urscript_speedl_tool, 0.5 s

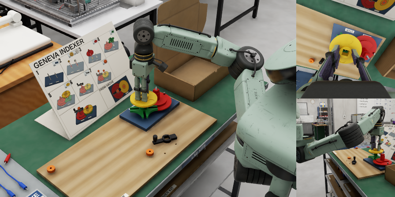R -16 802 1132, 0 100 0, 38 0 93, 34. Base. Camera 926, 0 59 81, 100 0 0

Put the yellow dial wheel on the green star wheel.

speedl(in_tool([0.000, 0.001, 0.033, 0.00, 0.00, 0.00]), a=5)
rq_move(201)
set_base([0.000, 0.000, 0.000])
